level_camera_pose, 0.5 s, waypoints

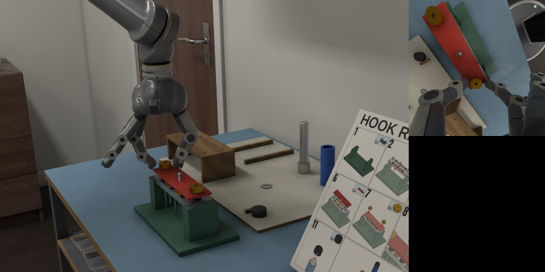R -106 414 1150, 0 100 0, -100 0 8, 34, tips 0 -30 176, 30 115 165, 0 28 178, -30 116 165. Base. Camera 540, -2 31 95, 100 5 0
R474604538500600500400500508034t500500500i500500500m500500500r500500500 B500500500

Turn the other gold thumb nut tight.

R474601538500600500400500508035i500509492r500509493 B500500499
